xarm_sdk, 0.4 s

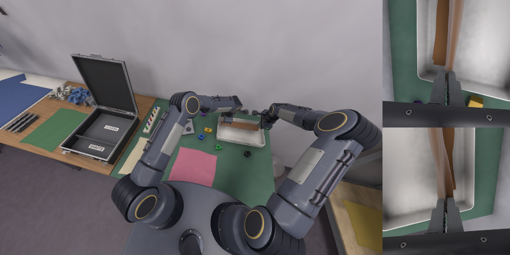R 641 -297 896, 30 1 -95, 95 3 30, 3. L 634 -79 894, 30 1 -95, -95 -3 -30, 3. Base. Head 14 54. Camera 45 16 1576, 56 14 -81, 24 -97 0
right.set_servo_cartesian([641.5, -297.3, 895.8, 162.7, 0.1, 91.8])
right.set_gripper_position(23)
left.set_servo_cartesian([633.6, -79.2, 893.7, -162.5, -0.1, -88.2])
left.set_gripper_position(22)
base.move(0.0, 0.0, 0.0)
head.move(13.9, 54.3)

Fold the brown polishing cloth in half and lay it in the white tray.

right.set_servo_cartesian([620.9, -297.7, 873.4, 162.7, 0.1, 91.8])
right.set_gripper_position(44)
left.set_servo_cartesian([613.1, -79.9, 871.6, -162.6, 0.0, -88.2])
left.set_gripper_position(42)
base.move(0.1, 0.0, 0.0)
head.move(14.0, 54.2)
